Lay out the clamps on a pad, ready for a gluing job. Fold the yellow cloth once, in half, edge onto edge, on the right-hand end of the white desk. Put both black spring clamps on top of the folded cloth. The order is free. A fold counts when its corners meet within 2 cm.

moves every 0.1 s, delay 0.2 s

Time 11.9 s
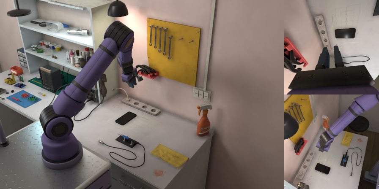C531 R481723655517596523443529423016e474611560

R480476542496500504500
R481476543496499504500
R481476542496499503500
R483479535497500502500
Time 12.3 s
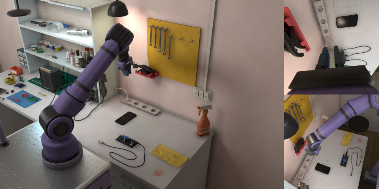C531 R472713673512598516443520421016e473617570

R490487520
R497494507
R500498500500500500500
hold
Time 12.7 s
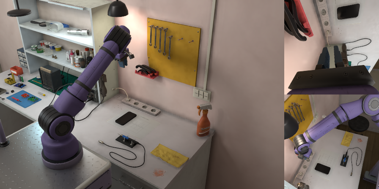C531 R467706686509599513442516420016e470623581

R499499499
hold
hold
hold
R500500498
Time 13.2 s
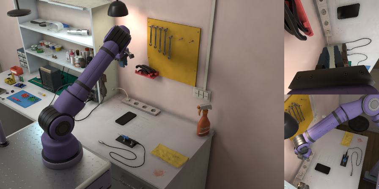C531 R467706686509599513442516420016e470623581

hold
R500499499
hold
hold
R510500514500500500520
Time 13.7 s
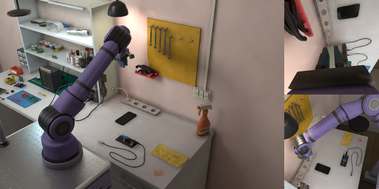C531 R467706685509599513442516420016e470623581

R521501529
R525502535
R524502534
R523505528
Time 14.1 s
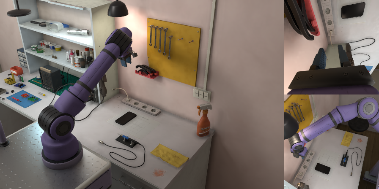C531 R473706694509599512442515420036e470628586

R521509520501501500500
R516512508
R511514498
R509514493
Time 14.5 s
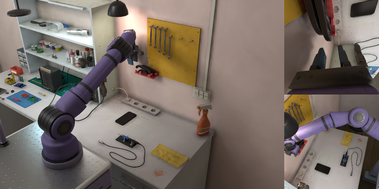C531 R482710705509599512441515420036e470641596

R508513492
R505509494
R503505497
hold
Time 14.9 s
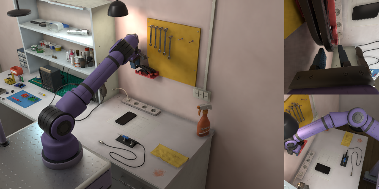C531 R486716703509599513442516420036e473644595

hold
hold
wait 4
R499498499500500500464
hold
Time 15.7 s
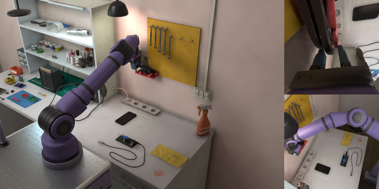C531 R487717703509599513441516420036e474645595

R499499499
hold
hold
hold
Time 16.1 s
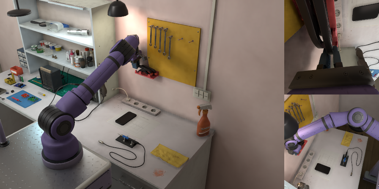C531 R487717703509599513441516421011e474644595

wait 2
R498488498
R497477496
R495471492
R492474487
R486483474e499471479
R483495461
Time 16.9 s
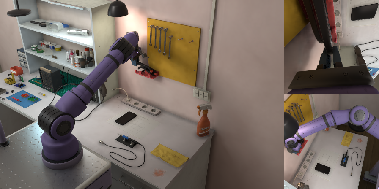C531 R486709701509599513441516421011e473640592

R486504453499500500500
R493511451
R502517451499500501500
R510522452498501502500
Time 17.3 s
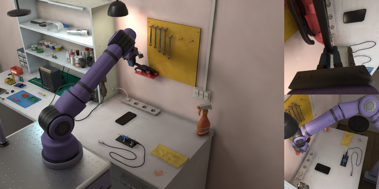C531 R481706689509599513442516420011e474627580

R514524453
R515525454498500501500
R515524454498500501500
R516525454498501501500
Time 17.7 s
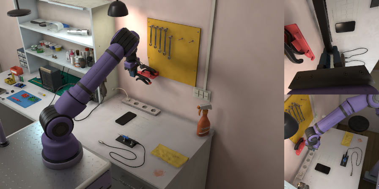C531 R484716666508599511441513421011e480621567

R515524454498501501500
R515524455498500501500
R515525454498500501500
R515525454
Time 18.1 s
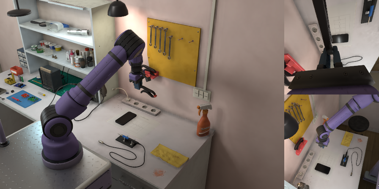C531 R492727646506599508440510421011e485620555

R515524454499501501500
R515525454498501502500
R515525454e510505480
R515524454498500501500
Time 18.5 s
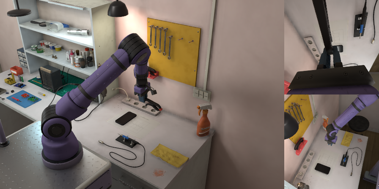C531 R500739626505600506439508421011e491621545

R515524454
R515525454498501501500
R515525453
R514525454498500501500
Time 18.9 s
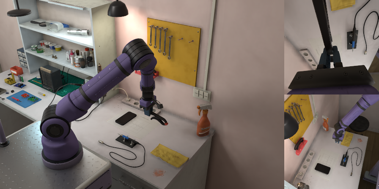C531 R507750607502600504439504421011e495623535

R515526454498500501500
R514527457
R514531460499501500500
R512534465
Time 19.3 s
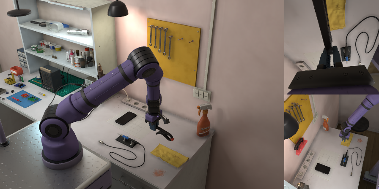C531 R515762587500600501439501421011e501628526

R507523479499500500500
R503510491
hold
R499499500
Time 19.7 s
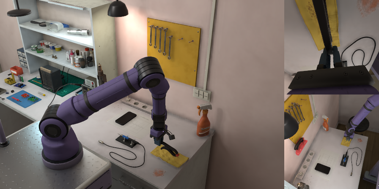C531 R520775573500600500438500422011e506636520

hold
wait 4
R498498501
hold
R499499501
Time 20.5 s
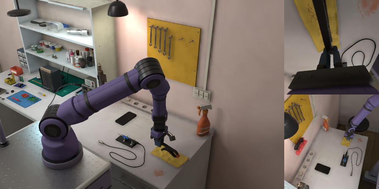C531 R521776573500600500438500422011e506637520

hold
R499501500
R499512499
R499524500
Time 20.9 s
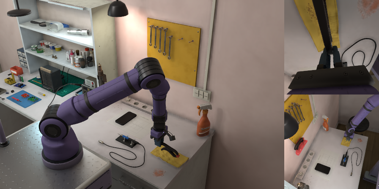C531 R520776573500600500438500422011e506637521

R499523500
R498515500
R499506499
hold
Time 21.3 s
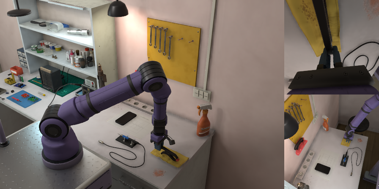C531 R520783573500600500438500422011e509643524

hold
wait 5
R500499499500500500524
hold
R499499500
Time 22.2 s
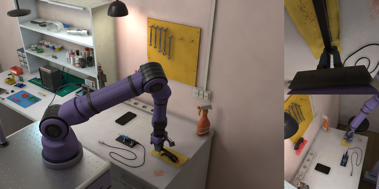C531 R520785573500600500438500422011e509644525

hold
hold
hold
R492485505
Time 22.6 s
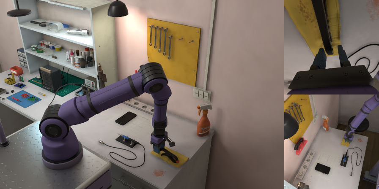C531 R520786573500600500438500422035e510644524

R485471512
R483464520
R484467526501500499500
R484469534
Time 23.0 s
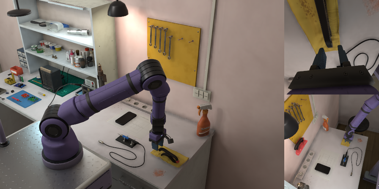C531 R519782575500600500438500422035e507639525

R485471541502499499500
R485472545502499498500
R486472544502500498500
R485472546503500498500
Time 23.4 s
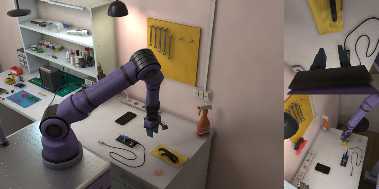C531 R511766590501600502439502421035e501630531

R485472544
R485472545502499499500
R486472545502499498500
R486472545503500498500
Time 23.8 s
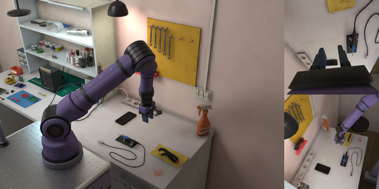C531 R504755609504600505439506421035e496625540

R485472545503500498500
R486472544502499498500
R485472545502499498500
R486472544502500499500
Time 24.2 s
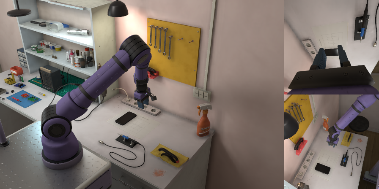C531 R498743628506599508439510421035e490622548

R485472545502500498500
R485472545502499498500
R485472545503499498500
R486473543
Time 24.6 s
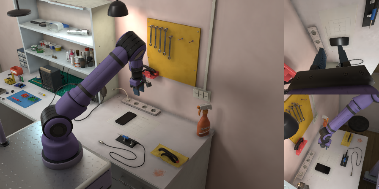C531 R491731647509599511440514421035e486621557

R486472544502500498500
R486473544503500498500
R485472544503499498500
R486472544502499498500e484506528
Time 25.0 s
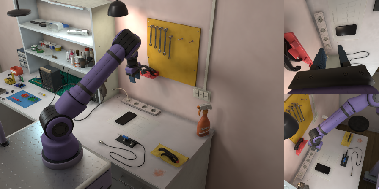C531 R485720667511598514441518421035e480622567

R487474541502500498500
R491482527
R496492511
R498497503
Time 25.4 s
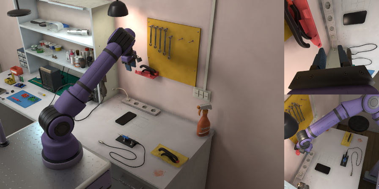C531 R479708686513598517442522421035e474624579

hold
hold
hold
R500499499
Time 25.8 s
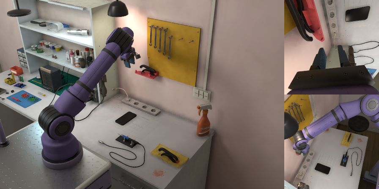C531 R477706689513597518442522421035e472625581

hold
R500499498
R500499498
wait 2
R511500517
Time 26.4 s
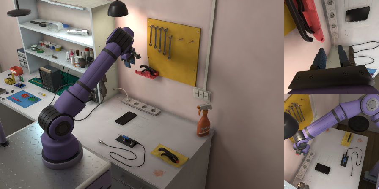C531 R478706689513597518442522421035e473625581

R523501534
R527505538
R525506532
R520511516
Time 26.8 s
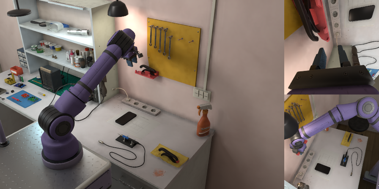C531 R481707694513597518442522421035e473632586

R515515500
R512516493
R510516492
R505511494
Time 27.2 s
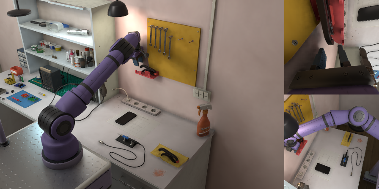C531 R492712704513598518442522421035e474643594

R503505496
hold
hold
R499499500
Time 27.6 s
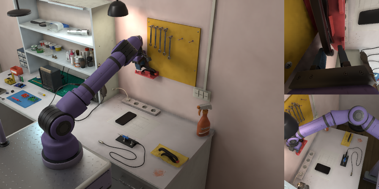C531 R494717702513597518442522421035e476644592

hold
R499499499500500500464
hold
hold
hold
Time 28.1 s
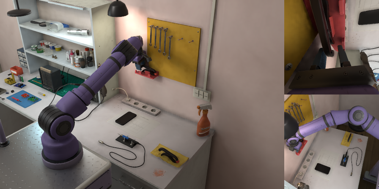C531 R495717702513597518442522421035e476644592

hold
hold
R498487498
R496477495
R493471491
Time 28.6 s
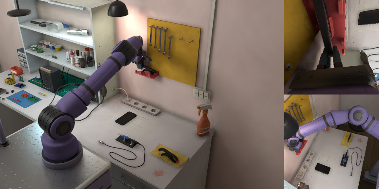C531 R495717702513598518442522422011e476644592

R491475486
R486484474
R483495461
R485505453e503468465
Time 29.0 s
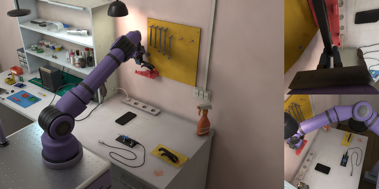C531 R492706697514597518442523422011e476637588

R492512451499500501500e504475467
R501519452498500502500e508485470
R509524454497501502500
R513527455497501502500
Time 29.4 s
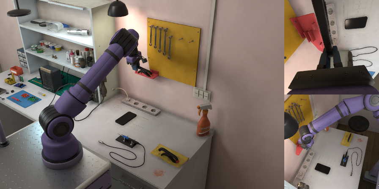C531 R488710677513598518442522421011e478624573

R513528455497500502500
R514528454497500502500
R514527455498501502500
R513527455498501502500
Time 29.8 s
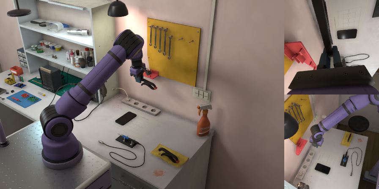C531 R493721660510598514441517421011e483621562

R513528455497500502500
R513528456497500502500
R514528455497501502500
R514527455498501502500
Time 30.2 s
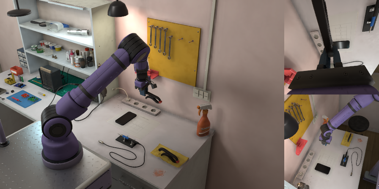C531 R501735639507599510440512421011e489622552

R514528455497500502500
R513527456497500501500
R513527456498501501500
R513528454498501502500
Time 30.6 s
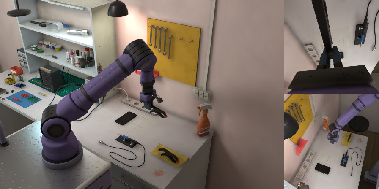C531 R508748620504600506439507421011e495626543

R513527455497500502500
R513529455497500502500
R513530457498501501500
R513534461498501501500
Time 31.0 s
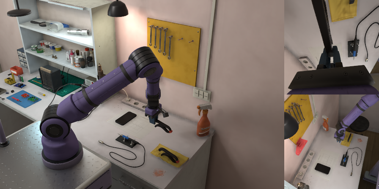C531 R513758603502600503439503421011e501630534

R511535467
R507524479e508514498
R503510490
R500501498
